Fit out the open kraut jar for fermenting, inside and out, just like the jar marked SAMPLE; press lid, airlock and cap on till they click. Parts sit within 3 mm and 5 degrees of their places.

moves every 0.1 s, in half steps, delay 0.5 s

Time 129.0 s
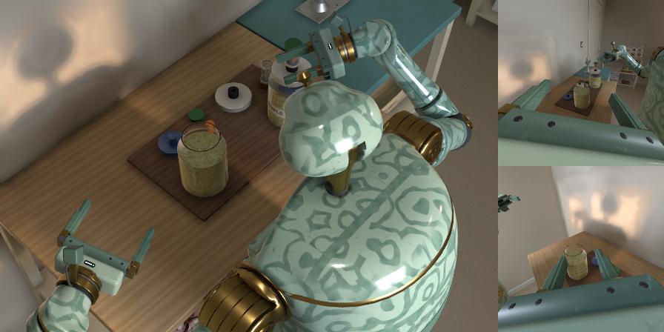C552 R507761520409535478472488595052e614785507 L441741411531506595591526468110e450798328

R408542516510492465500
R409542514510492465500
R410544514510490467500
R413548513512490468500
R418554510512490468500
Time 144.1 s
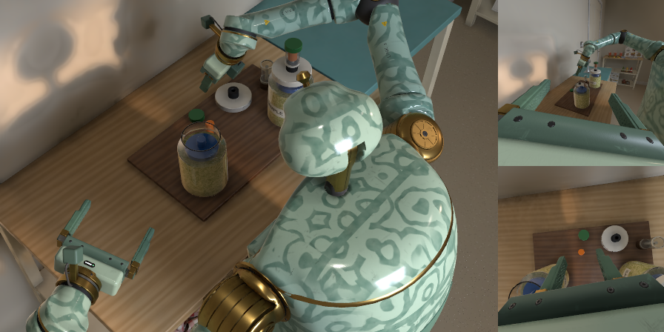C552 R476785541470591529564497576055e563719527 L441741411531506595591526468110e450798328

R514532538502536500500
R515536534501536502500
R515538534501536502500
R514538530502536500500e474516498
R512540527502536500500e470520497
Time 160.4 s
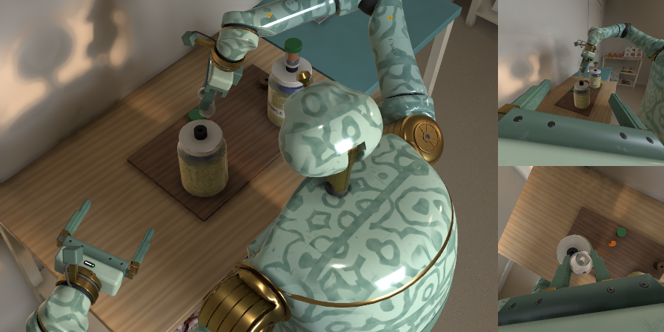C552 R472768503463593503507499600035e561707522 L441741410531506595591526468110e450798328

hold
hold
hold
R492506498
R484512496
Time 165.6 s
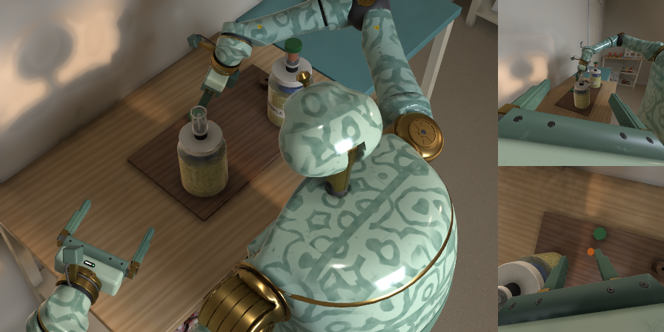C552 R471799534464593511528500596050e559727529 L441741411531506595591526468110e450798328

R502506500
hold
hold
hold
R499516498
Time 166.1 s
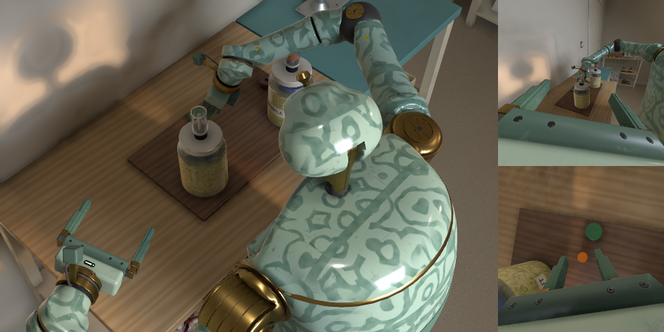C552 R472815538465593513534500594050e558734530 L441741411531506595591526468110e450798328

R496534499e484514498
R498538500
R500530500
R500516498
hold
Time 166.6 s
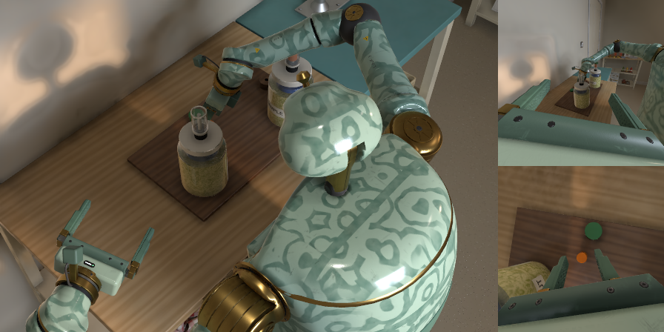C552 R472816538464593513534500594050e557735530 L441741411531506595591526468110e450798328

hold
R500498500500500500460
R502498500500500500460
R500500500500500500460
R500500500500500500478
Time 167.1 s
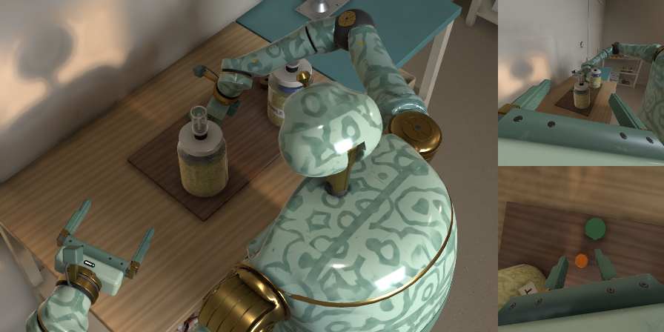C552 R472823538465593513534500594050e555738529 L441741411531506595591526468110e450798328

R500496500
R500474498
R499448494
R500420484
R498402475
R495396470
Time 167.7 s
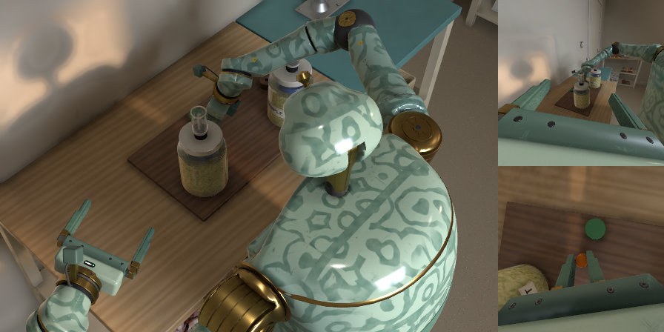C552 R472823538465593513534500594022e555738529 L441741411531506595591526468110e450798328

R494394466e508436485
R495392462
R495396460500500498500
R494398455
R491396451
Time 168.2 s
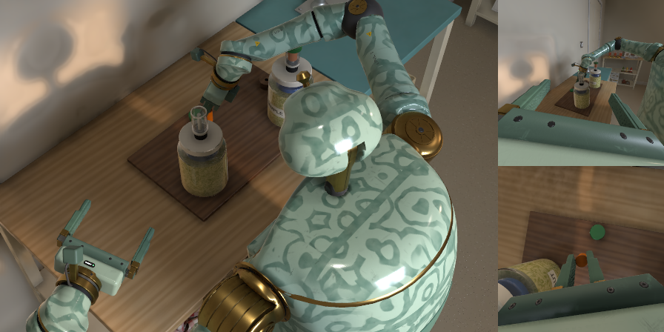C552 R470798532464592513534500594022e559727528 L441741411531506595591526468110e450798328

R492400447
R491408440
R493432431
R495456425
R496480436
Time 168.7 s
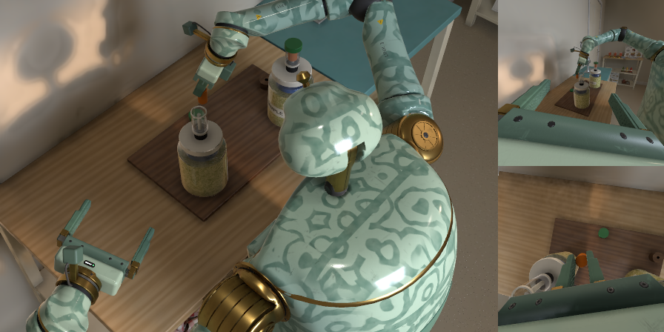C552 R468770521464592513534500594022e559711523 L441741411531506595591526468110e450798328

R499498452
R502504476
hold
hold
hold
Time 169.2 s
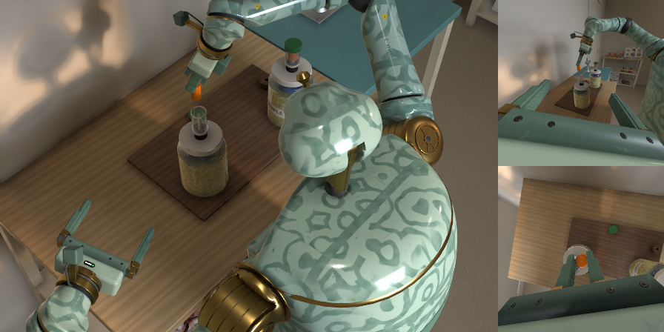C552 R467757505464592514534499594022e556701516 L441741410531506595591526468110e450798328

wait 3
R506504493502500500500
R509510486
R509516488e502496499
R505522495
R502528499
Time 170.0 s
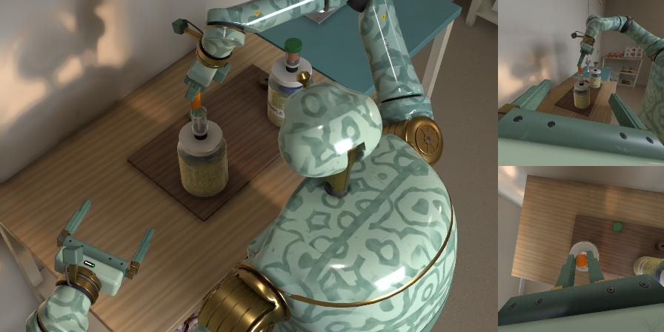C552 R467757502464593513534500594022e555701516 L441741411531506595591526468110e450798328

R500534500
R500532500
R500526498
R502514499
hold
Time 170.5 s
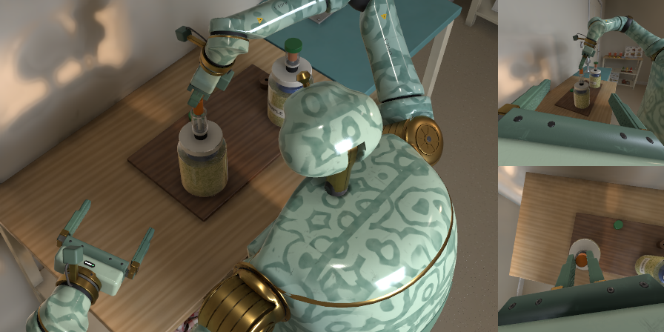C552 R469763500464592514534499594022e555701516 L441741410531506595591526468110e450798328

hold
hold
R500498500502500500510
R500498500502500500505
R500500498500500500500
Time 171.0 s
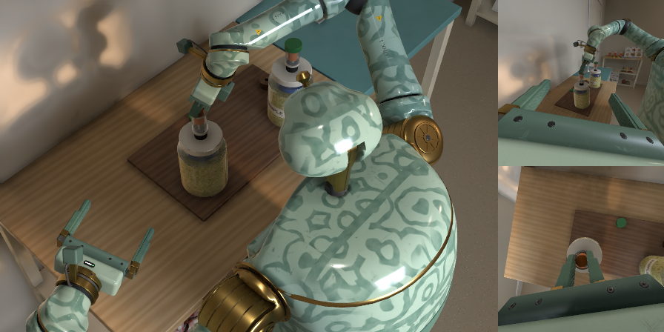C552 R469768499464592514534499594022e554704518 L441741411531506595591526468110e450798328

hold
hold
hold
hold
R494480515500502500536
R488462534500506500500
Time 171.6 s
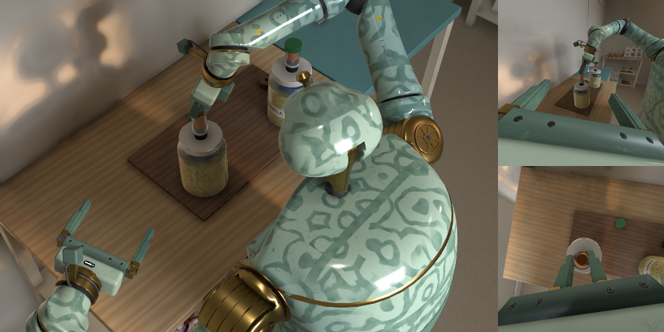C552 R469768499464592514534499594027e554703518 L441741411531506595591526468110e450798328

R481472563500510500500
R476498585500514500500
R478530594500514500500
R484554587500514500500
R491572576500514502500
R495582567500514502500
